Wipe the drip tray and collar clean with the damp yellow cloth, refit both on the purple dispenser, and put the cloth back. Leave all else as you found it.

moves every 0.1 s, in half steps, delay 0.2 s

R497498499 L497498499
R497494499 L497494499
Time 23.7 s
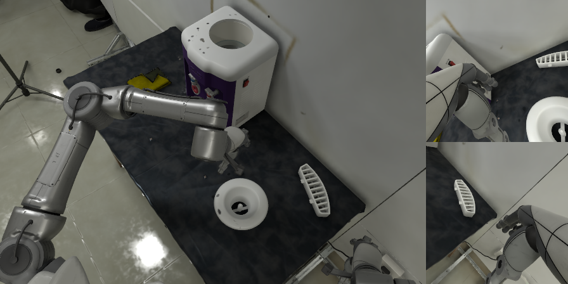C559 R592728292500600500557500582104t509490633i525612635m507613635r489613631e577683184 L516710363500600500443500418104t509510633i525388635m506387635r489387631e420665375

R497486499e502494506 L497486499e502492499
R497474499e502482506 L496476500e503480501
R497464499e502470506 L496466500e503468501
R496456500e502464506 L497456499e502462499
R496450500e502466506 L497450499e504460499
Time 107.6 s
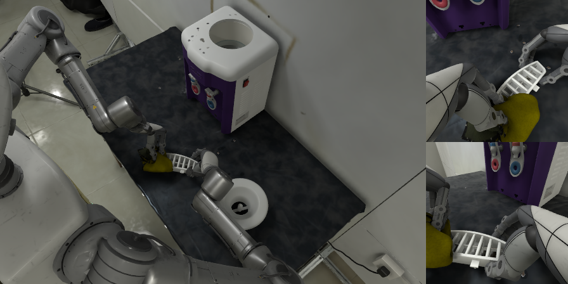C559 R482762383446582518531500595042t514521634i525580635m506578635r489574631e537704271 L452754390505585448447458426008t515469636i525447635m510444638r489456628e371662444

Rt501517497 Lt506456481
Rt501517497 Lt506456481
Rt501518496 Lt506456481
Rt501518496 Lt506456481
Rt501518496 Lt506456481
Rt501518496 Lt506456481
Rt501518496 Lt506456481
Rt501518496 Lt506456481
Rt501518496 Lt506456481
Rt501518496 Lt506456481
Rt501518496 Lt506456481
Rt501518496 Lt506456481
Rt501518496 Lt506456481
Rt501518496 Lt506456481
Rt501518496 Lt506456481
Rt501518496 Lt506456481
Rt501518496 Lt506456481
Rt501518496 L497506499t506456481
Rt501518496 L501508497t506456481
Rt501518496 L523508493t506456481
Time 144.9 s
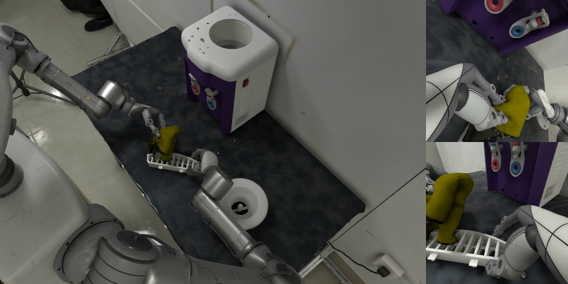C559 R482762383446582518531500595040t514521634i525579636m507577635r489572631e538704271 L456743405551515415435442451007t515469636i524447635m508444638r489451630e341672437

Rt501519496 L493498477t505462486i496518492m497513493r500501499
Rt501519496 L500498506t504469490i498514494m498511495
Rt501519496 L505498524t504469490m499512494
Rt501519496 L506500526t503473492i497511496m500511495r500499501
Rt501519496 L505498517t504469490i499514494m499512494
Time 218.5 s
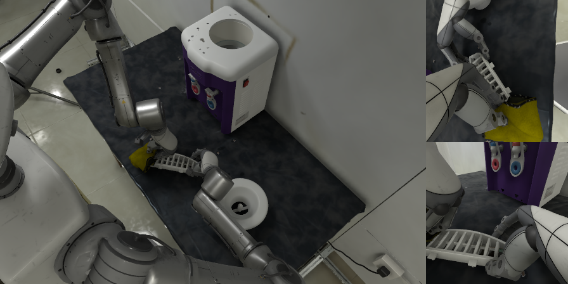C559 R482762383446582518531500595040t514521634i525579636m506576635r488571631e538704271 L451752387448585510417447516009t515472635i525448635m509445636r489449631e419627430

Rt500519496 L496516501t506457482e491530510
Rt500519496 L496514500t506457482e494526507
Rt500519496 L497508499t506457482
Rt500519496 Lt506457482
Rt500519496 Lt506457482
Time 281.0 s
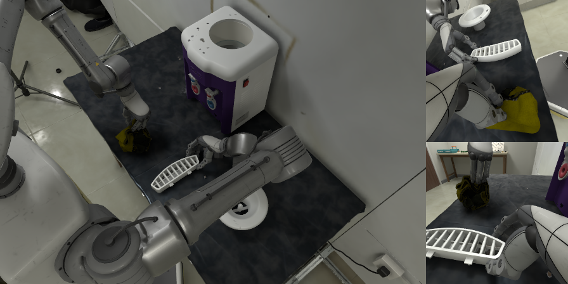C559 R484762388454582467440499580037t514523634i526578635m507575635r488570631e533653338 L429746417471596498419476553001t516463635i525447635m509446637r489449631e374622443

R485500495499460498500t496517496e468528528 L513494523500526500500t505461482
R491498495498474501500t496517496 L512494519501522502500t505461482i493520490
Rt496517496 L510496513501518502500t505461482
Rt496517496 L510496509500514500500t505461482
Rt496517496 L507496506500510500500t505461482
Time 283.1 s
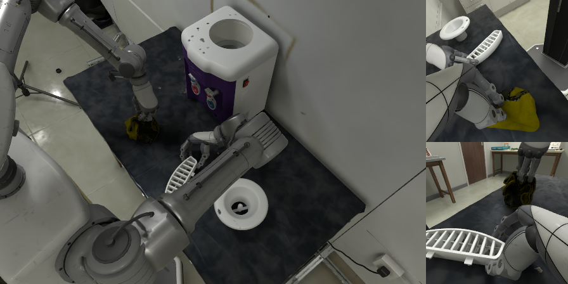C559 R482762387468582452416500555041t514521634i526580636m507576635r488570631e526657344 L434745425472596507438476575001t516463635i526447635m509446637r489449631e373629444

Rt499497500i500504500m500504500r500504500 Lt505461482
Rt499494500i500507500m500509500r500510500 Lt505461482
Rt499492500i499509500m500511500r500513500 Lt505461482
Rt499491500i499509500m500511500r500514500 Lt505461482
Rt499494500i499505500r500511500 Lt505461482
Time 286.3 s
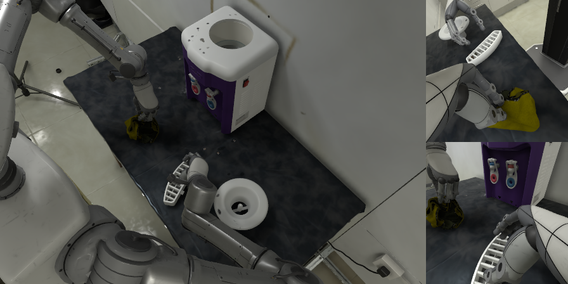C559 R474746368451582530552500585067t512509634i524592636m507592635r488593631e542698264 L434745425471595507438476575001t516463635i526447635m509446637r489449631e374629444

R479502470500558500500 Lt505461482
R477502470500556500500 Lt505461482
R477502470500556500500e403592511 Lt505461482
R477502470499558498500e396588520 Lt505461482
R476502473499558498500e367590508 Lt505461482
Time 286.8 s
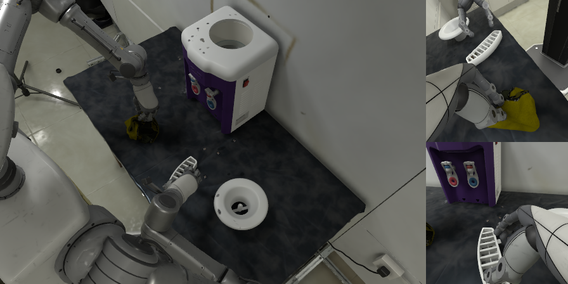C559 R470746361473581551588500547067t512509634i524592636m507592635r488593631e520723262 L434745425471595507438476575001t516463635i526447635m509446637r489449631e374629444

R474502474500558500500e332590490 Lt505461482
R475502471500558500500e311578481 Lt505461482
R476502473499558498500e304558484 Lt505461482
R477500475499556498500e311534490 Lt505461482
R480500476499552498500e328514496 Lt505461482
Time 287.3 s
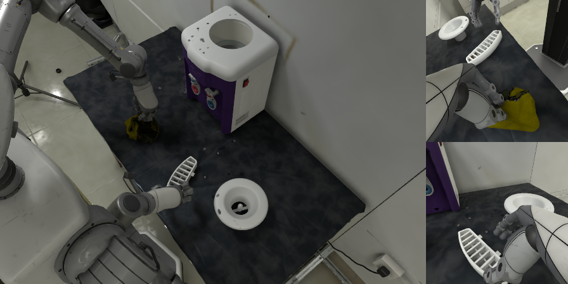C559 R466746353503582558600500494067t512509634i524592636m507592635r488593631e477743259 L434745425471595507438476575001t516463635i526447635m509446637r489449631e374629444

R484502481500546500500e354500500 Lt505461482
R488502486500534500500e387492504 Lt505461482
R492500490499522498500e422490503 Lt505461482
R496500495501512497500 Lt505461482
R499500496502504499500 Lt505461482
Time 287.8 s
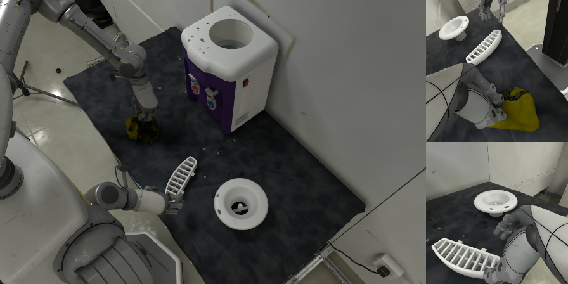C559 R463746349524582552591500459067t512509634i524592636m507592635r488593631e442744258 L434745425471595507438476575001t516463635i526447635m509446637r489449631e374629444

Lt505461482
L499498498t505461482
Lt505461482
Lt505461482
Lt505461482
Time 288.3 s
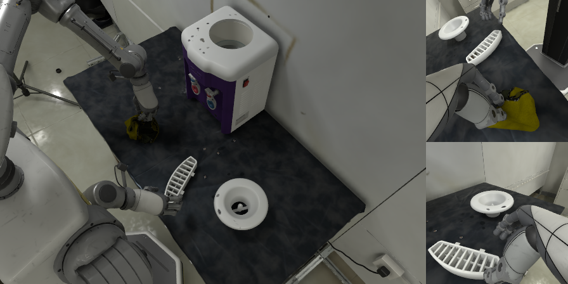C559 R463746349525582552590500457067t512509634i524592636m507592635r488593631e440744257 L434745425471595507438476575001t516463635i526447635m509446637r489449631e374629444

R501500497 Lt505461482
Lt505461482
Lt505461482
Lt505461482
Re503486497 Lt505461482
R503514501e492484490 Lt505461482
R504534505e475488486 Lt505461482
R503542507500500500500e479496491 Lt505461482
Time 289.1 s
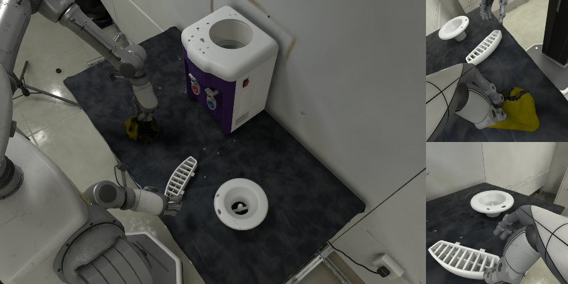C559 R463746349525582552590500457067t512509634i524592636m507592635r488593631e440741256 L434745425471595507438476575001t516463635i526447635m509446637r489449631e375628444

R503540507e494498496 Lt505461482
R503536503e503500497 Lt505461482
R502532499e507500497 Lt505461482
R499528498501500502500e506500498 Lt505461482
R499526498e506500498 Lt505461482
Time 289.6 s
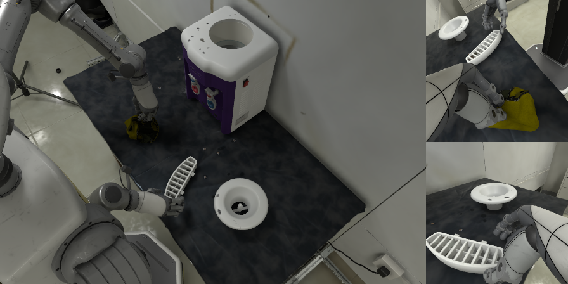C559 R464758351525582552590499457067t512509634i524592636m507592635r488593631e438741254 L434745425471595507438476575001t516463635i526447635m509446637r489449631e375629444

R501518497 Lt505461482
R501506497500500500500 Lt505461482
Lt505461482
Lt505461482
Rt500501500m500499500r500499500 Lt505461482
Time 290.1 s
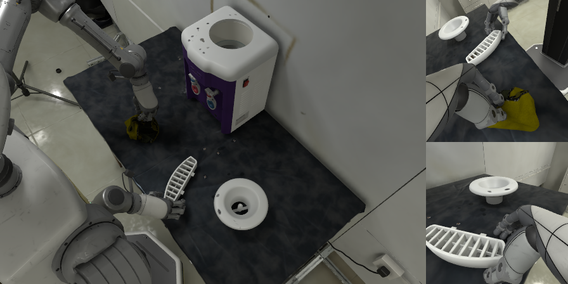C559 R464762351525582552590500457067t512509634i524592636m507592635r488593631e439741253 L434745425471595507438476575001t516463635i526447635m509446637r489449631e375629444

Rt501505500i500497500m500496500r500496500 Lt505461482
Rt501508500i500494500m500492500r500492500 Lt505461482
Rt502510500i500491500m500490500r500490500 Lt505461482
Rt502510500i500490500m500490500r500490500 Lt505461482
Rt502510500i500489500m500490500r500490500 Lt505461482
Rt501509500i500489500m500490500r500489500 Lt505461482
Rt500499500i500498500m500499500r500495500 Lt505461482
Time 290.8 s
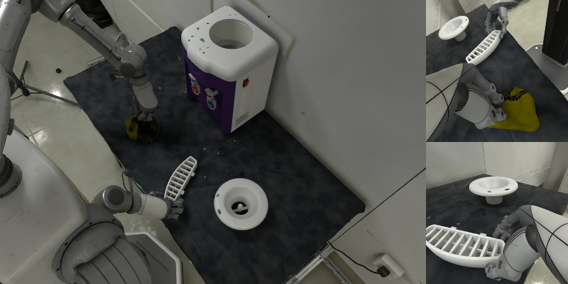C559 R464762351525582552590500457043t514521634i524581636m507580635r488580631e439741253 L434745425471595507438476575001t516463635i526447635m509446637r489449631e375629444

Rt500507499i500497499m499499499 Lt505461482
Rt501515497i500494498m499498498 Lt505461482
Rt502519496i499491498m500495498 Lt505461482
Rt501517496 Lt505461482
Rt501518496i499488497m500492498r500498500 Lt505461482
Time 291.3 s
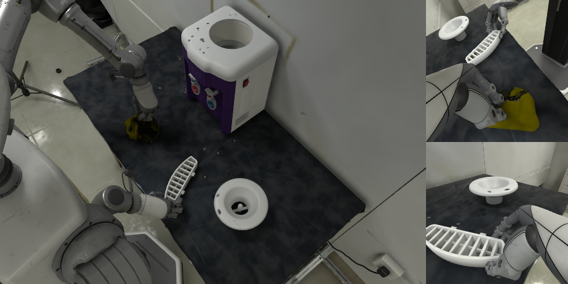C559 R464762351525582552590500457040t514522634i525578636m506579635r488573631e439741253 L434745425471595507438476575001t516463635i526447635m509446637r489449631e375629444

Rt501517496 Lt505461482
Rt501517496 Lt505461482
Rt501518496i499489498 Lt505461482
Rt501518496m500494499 Lt505461482
Rt501519496 Lt505461482
Rt501518496 Lt505461482
Rt501518496 Lt505461482
Rt501518496 Lt505461482
Rt501518496 Lt505461482
Rt501518496 Lt505461482
R503498501500490500500t501518496 Lt505461482
R509496507500474500500t501518496 Lt505461482
R517496515500462500500t501518496 Lt505461482
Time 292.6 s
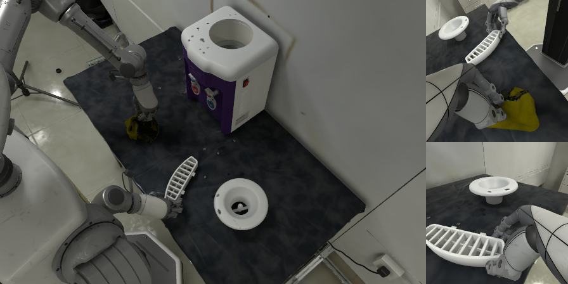C559 R464762351524582552591500457039t514523634i525577636m507578636r488571631e440741252 L434745425471595507438476575001t516463635i526447635m509446637r489449631e375629444

R521496520502456499500t501518496e581502476 Lt505461482
R522498522502454499500t501518496e591500479 Lt505461482
R523498525500452500500t501518496e595496484 Lt505461482
R523498530500452500500t501518496e598494491 Lt505461482
R522496534503452501500t502518496e601490498 Lt505461482
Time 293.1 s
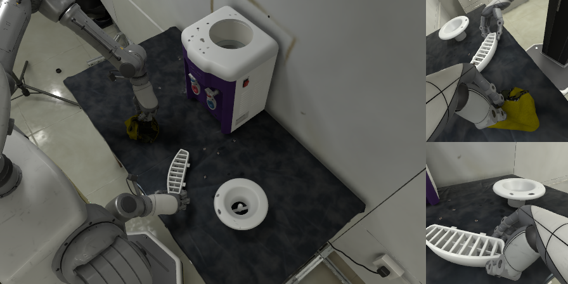C559 R468762357504582557600500494039t514523634i525577636m507578636r488571631e461741247 L434745425471595507438476575001t516463635i526447635m509446637r489449631e375629444

R521496537503452501500t502518496m499493498e603484504 Lt505461482
R522496539500452500500t502518496e607478513 Lt505461482
R521498541500454500500t502518496e606474522 L508502488499500496500t505461482
R520498544501454502500t502518496e606470529 L516506476495500493500t505461482
R516496541501458502500t502518496e594468531 L519506473493500494500t505461482
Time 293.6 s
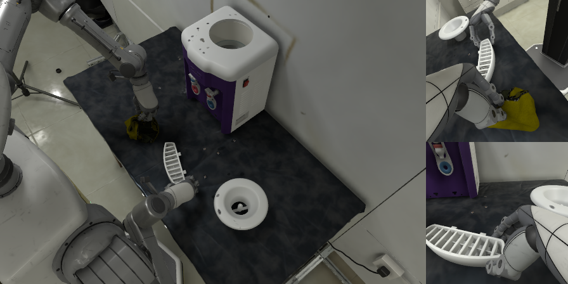C559 R473762367478582552592500539039t514523634i525577636m506578636r488571631e488737249 L434745425471596507438476575001t516463635i526447635m509446637r489449631e375629444

R512496534502466499500t501518496m500493498e575470530 L520504475493500494500t505461482
R506496521502480499500t501518496 L514502481t505461482
Rt501518496 Lt505461482
Rt501518496 L499498496499502498500t505461482
R499498498500500500500t501518496 Lt505461482
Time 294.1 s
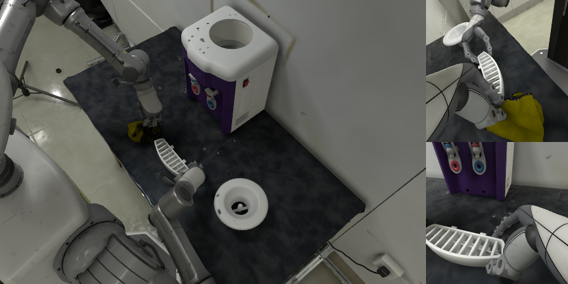C559 R475762376464582544577500564039t514523634i525577636m507578636r488571631e504731255 L439747419476597503437482576001t516463635i526447635m509446637r489449631e377632445

Rt501518496 Lt505461482
Rt501518496 Lt505461482
Rt501518496 Lt505461482
Rt501518496 L499498496500500500500t505461482
Rt501518496 L510500481501500502500t505461482
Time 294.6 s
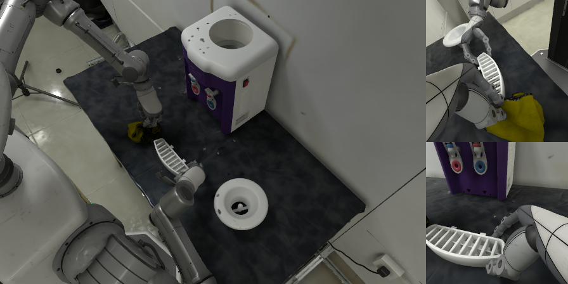C559 R475762376464582544577500564039t514523634i525577636m507578636r488571631e504731255 L439747420476597503437483576001t516463635i526447635m509446637r489449631e376632445

Rt501518496 L527502461503500503500t505461482
Rt501518496 L543506440506500504500t505461482e581488487
Rt501518496 L554506425506500504500t505461482e605484477
Rt501518496 L549504429504500505500t505461482
Rt501518496 L538502444503500503500t505461482
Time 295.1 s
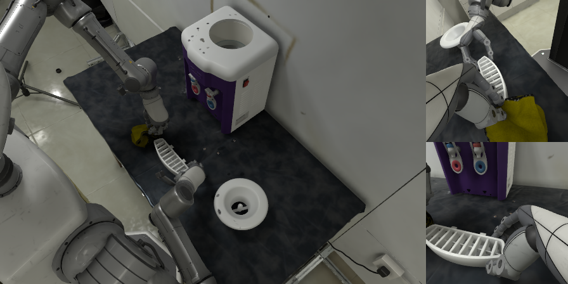C559 R475762376464582544577500564039t514523634i525577636m507578636r488571631e504731255 L448748408473596505438478575001t516463635i526447635m509446637r489449631e392629442

Rt501518496 L519502467t505461482
Rt501518496 L504500488t505461482
Rt501518496 Lt505461482
Rt501518496 Lt505461482
Rt501518496 Lt505461482
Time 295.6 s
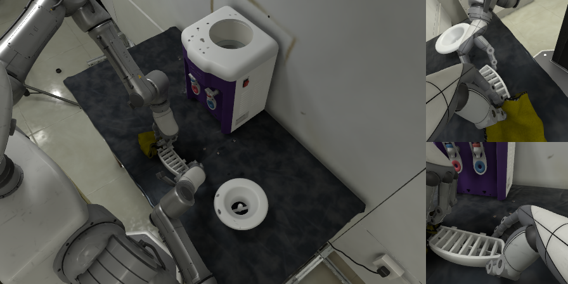C559 R475762376464582544577500564039t514523634i525577636m507578636r488571631e504731255 L453749400471596507438476575001t516463635i526447635m509446637r489449631e402627439

Rt501518496 Lt505461482
Rt501518496 Lt505461482
Rt501518496 Lt505461482
Rt501518496 L500506496501500497500t505461482
Rt501518496 L505516491503502492500t505461482e510510498
Rt501518496 L506520489503502490500t505461482e506516500
Rt501518496 L505520485503502490500t505461482e498526505
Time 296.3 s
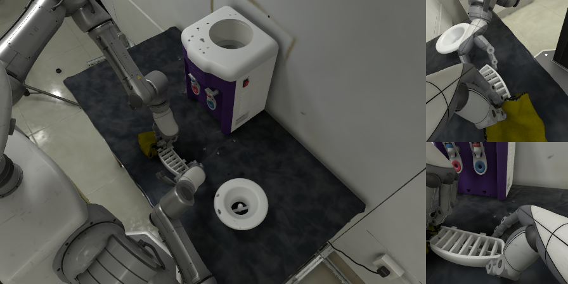C559 R475762376464582544577500564039t514523634i525577636m507578636r488571631e504731255 L454751400474596508437477574001t516463635i526447635m509446637r489449631e403628438

Rt501518496 L502514488501502493500t505461482e499520503
Rt501518496 L498504494500502496500t505461482e502508499
Rt501518496 Lt505461482e500504500
Rt501518496 Lt505461482
Rt501518496 Lt505461482
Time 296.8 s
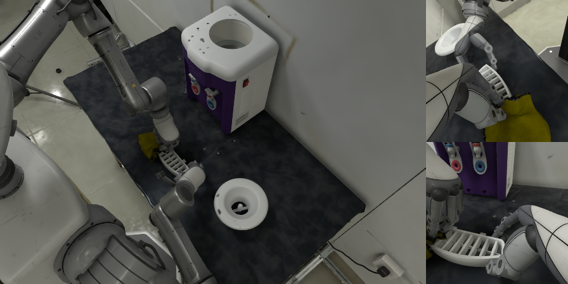C559 R475762376464582544577500564039t514523634i525577636m507578636r488571631e505731255 L455754398479597509437479575001t516463635i526447635m509446637r489449631e403631439

Rt501518496 L499500496t505461482
Rt501518496 Lt505461482
Rt501518496 Lt505461482
Rt501518496 Lt505461482
Rt501518496 Lt505461482
Rt501518496m500493498 Lt505461482
Rt501518496 L497500497t505461482
Rt501518496 L497502497t505461482
Rt501518496 Lt505461482
Rt501518496 L498502494t505461482
Rt501518496 L501502497t505461482
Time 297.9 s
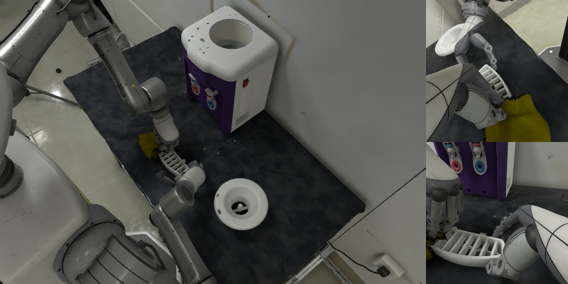C559 R475762376464582544577500564039t514523634i525577636m507578636r488571631e504731255 L455754398479597509437479575001t516463635i526447635m509446637r489449631e403631439

Rt501518496 L507502501t505461482
Rt501518496 L509500501t505461482
Rt501518496 L499500492t505461482
Rt501518496 L489502483t505461482
Rt501518496 L483502479t505461482
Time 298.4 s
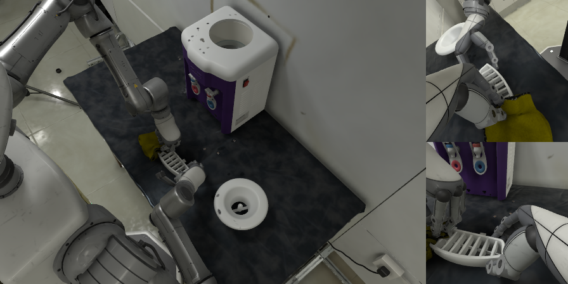C559 R475762376464582544577500564039t514523634i525577636m507578636r488571631e504731255 L457755398479597509437479575001t516463635i526447635m509446637r489449631e404632438

Rt501518496 L485502484t505461482
Rt501518496 L501502497t505461482
Rt501518496 L513502506t505461482
Rt501518496 L520502507t505461482
Rt501518496 L514502503t505461482
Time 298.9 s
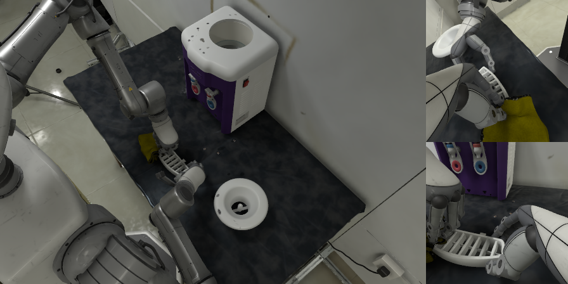C559 R475762376464582544577500564039t514523634i525577636m507578636r488571631e504731255 L456755396479597509437479575001t516463635i526447635m509445637r489449631e404633439

Rt501518496 L500500494t505461482
Rt501518496 L487500484t505461482
Rt501518496 L481502480t505461482
Rt501518496 L487502484t505461482
Rt501518496 L500502496t505461482
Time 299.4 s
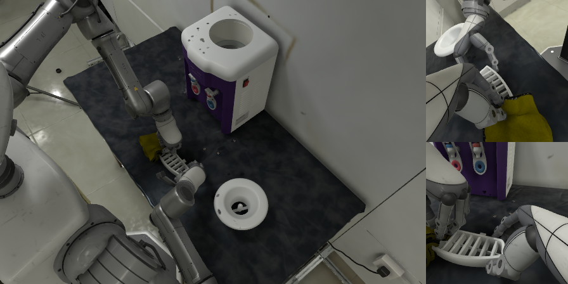C559 R475762376464582544577500564039t514522634i525577636m507578636r488571631e504731255 L457755395479597510437479575001t516463635i526447635m509446637r489449631e404634439

Rt501518496 L512502504t505461482
Rt501518496 L518502508t505461482
Rt501518496 L515502505t505461482
Rt501518496i498489497 L501502493t505461482
Rt501518496 L489502483t505461482
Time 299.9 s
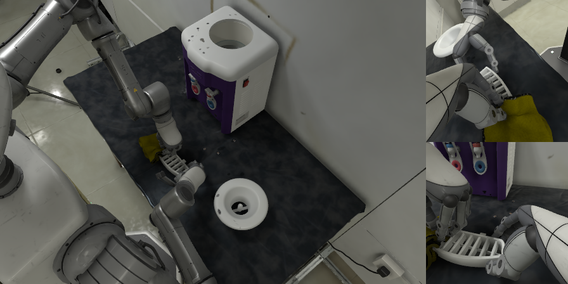C559 R476762376464582544577500564039t514522634i525577636m507578636r488571631e505731255 L459756396479597509437479575001t516463635i526447635m509446637r489449631e408633437

Rt501518496i499489498 L481502480t505461482
Rt501518496m500494498 L485502484t505461482
Rt501518496i499490498 L500504494t505461482
Rt501519496 L510504503t505461482
Rt501519496 Lt505461482
